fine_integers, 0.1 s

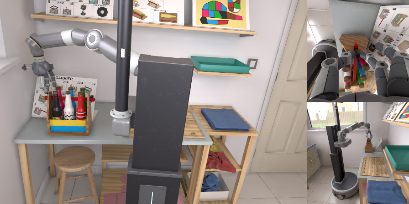R 412 664 273, 12 -8 -99, 98 13 11, 9, tips 0 -19 176, 30 57 178, 0 13 179, -30 57 178. Base. Camera -971 50 814, 92 -2 -38, 1 -100 9
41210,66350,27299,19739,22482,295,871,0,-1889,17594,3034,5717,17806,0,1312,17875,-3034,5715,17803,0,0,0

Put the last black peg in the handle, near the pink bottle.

41135,66445,26766,19709,22471,297,0,0,-531,17065,3034,5702,17806,0,-490,17068,-3034,5701,17803,-6,2,2
